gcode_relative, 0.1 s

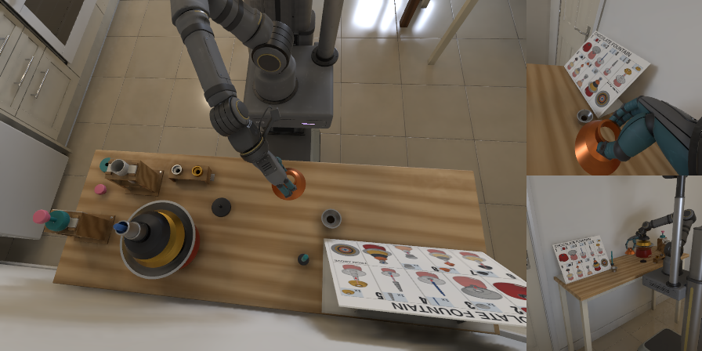R 421 60 179, -12 33 -94, 89 44 4, 34, tips 13 16 104, 17 63 105, 3 62 105. Base. Camera 642 74 823, -33 -11 -94, -8 99 -8

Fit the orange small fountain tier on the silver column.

G91 G1 X7.0 Y-13.9 Z15.4 A0.0 B0.0 C-4.3 S19.2
